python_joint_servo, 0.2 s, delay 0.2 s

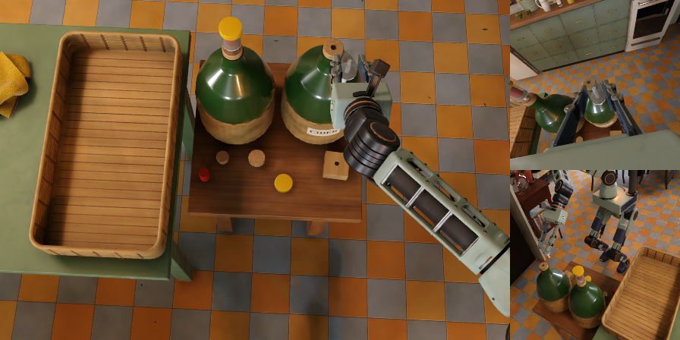R joints 34 55 84 96 77 -48 65, 727 202 402, 78 21 -59, 26 -96 1, 36. Torso joints 271. Camera 169 233 1432, 28 8 -96, 27 -96 0
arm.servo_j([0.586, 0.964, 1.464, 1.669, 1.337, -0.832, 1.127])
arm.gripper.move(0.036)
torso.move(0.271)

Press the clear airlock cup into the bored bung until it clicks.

arm.servo_j([0.416, 0.987, 1.452, 1.380, 1.448, -0.879, 0.928])
arm.gripper.move(0.025)
